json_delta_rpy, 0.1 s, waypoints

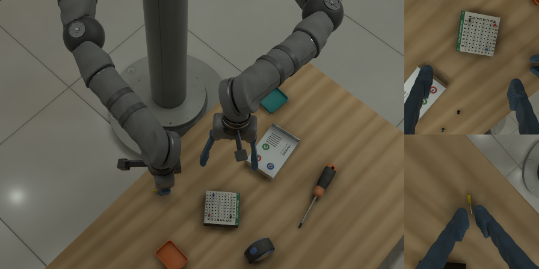R 681 -34 26, 0 0 -100, -99 -12 0, 9. L 667 133 145, 19 -3 -98, -14 -99 0, 112. Camera 1211 -19 1460, -43 6 -90, 7 100 3

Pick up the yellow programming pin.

{"right": {"position": {"x": -0.2, "y": 0.7, "z": -15.0}, "rotation": {"roll": 0.0, "pitch": 0.0, "yaw": -0.6}, "grip": 0.00}, "left": {"position": {"x": 19.8, "y": -4.0, "z": -16.2}, "rotation": {"roll": 0.2, "pitch": -0.2, "yaw": -0.2}}}
